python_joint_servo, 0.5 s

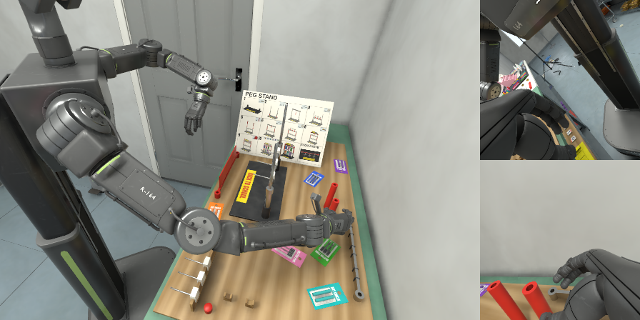R joints 38 37 -26 47 95 -22 15, 702 -383 117, 54 67 -50, 78 -62 0, 40, tips 13 13 104, 20 65 106, 5 66 105, -8 34 55, -18 33 50. L joints 88 47 -101 106 128 -73 -88, 382 113 212, -6 -6 -100, 73 68 -9, 21, tips 12 -23 105, 20 -57 106, 5 -57 105, -8 -34 55, -18 -33 50. Torso joints 811. Base. Camera 185 -714 706, 36 71 -60, 91 -42 4
right.servo_j([0.665, 0.640, -0.455, 0.827, 1.659, -0.392, 0.259])
right.gripper.move(0.040)
right.move_thumb(0.013, 0.013, 0.104)
right.move_index(0.020, 0.065, 0.106)
right.move_middle(0.005, 0.066, 0.105)
right.move_ring(-0.008, 0.034, 0.055)
right.move_little(-0.018, 0.033, 0.050)
left.servo_j([1.543, 0.816, -1.760, 1.857, 2.241, -1.266, -1.536])
left.gripper.move(0.021)
left.move_thumb(0.012, -0.023, 0.105)
left.move_index(0.020, -0.057, 0.106)
left.move_middle(0.005, -0.057, 0.105)
left.move_ring(-0.008, -0.034, 0.055)
left.move_little(-0.018, -0.033, 0.050)
torso.move(0.811)
base.move(0.000, 0.000, 0.000)

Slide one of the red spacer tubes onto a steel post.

right.servo_j([0.692, 0.598, -0.450, 0.768, 1.661, -0.380, 0.223])
right.gripper.move(0.037)
right.move_thumb(0.013, 0.015, 0.104)
right.move_index(0.020, 0.062, 0.106)
right.move_middle(0.005, 0.065, 0.105)
left.servo_j([1.543, 0.816, -1.760, 1.856, 2.242, -1.267, -1.537])
left.move_thumb(0.012, -0.022, 0.105)
left.move_middle(0.005, -0.056, 0.105)
left.move_little(-0.018, -0.033, 0.049)
